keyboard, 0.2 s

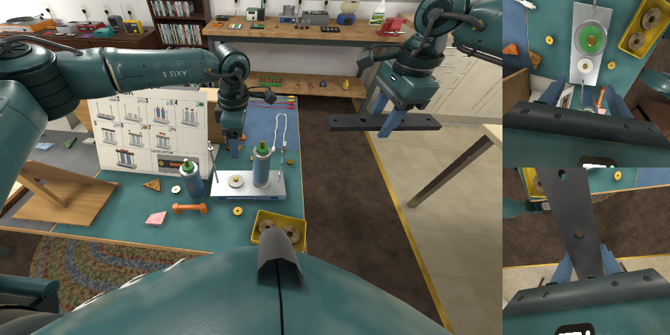R 293 275 372, 1 100 0, -1 0 100, 47. L -40 366 408, 0 100 0, -7 0 -100, 72. Base. Head 6 49. Camera 1379, 0 75 66, 100 0 0

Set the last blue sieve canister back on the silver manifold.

R> x12 L> a45 r4 s4 e6
